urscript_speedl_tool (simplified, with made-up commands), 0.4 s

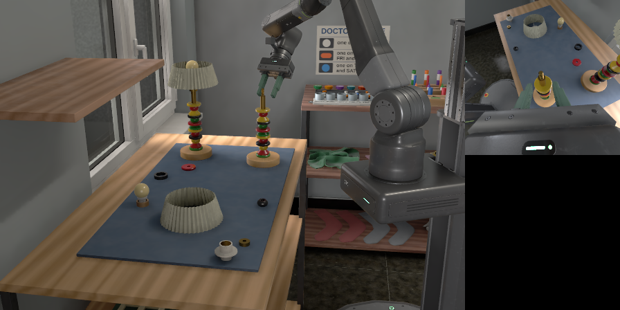R 101 458 1838, -36 72 -59, -85 0 52, 41. Base. Camera 699, -1 34 94, 100 2 0

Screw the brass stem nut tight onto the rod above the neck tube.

speedl(in_tool([0.121, -0.009, -0.060, 0.36, -0.29, -0.44]), a=5)
rq_move(148)
set_base([0.000, 0.000, 0.000])
